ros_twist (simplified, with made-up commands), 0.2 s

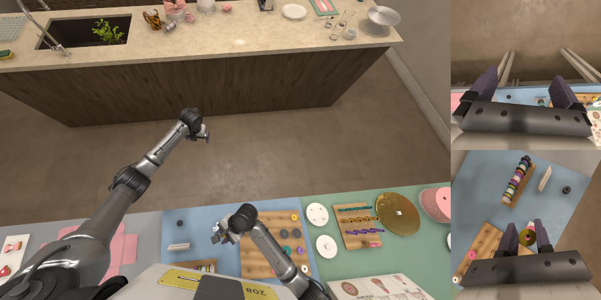R 118 8 258, -51 43 -75, 64 77 0, 31. L 543 202 273, 0 0 -100, 0 -100 0, 94. Base. Camera 215 8 1003, 36 5 -93, 15 -99 0

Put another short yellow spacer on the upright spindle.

right_twist: {linear: {x: -0.005, y: 0.000, z: -0.060}, angular: {x: 0.00, y: 0.00, z: 0.00}}
right_gripper: {position: 0.027}
left_twist: {linear: {x: 0.000, y: 0.000, z: 0.000}, angular: {x: 0.00, y: 0.00, z: 0.00}}
left_gripper: {position: 0.094}
cmd_vel: {linear: {x: 0.000, y: 0.000}, angular: {z: 0.00}}
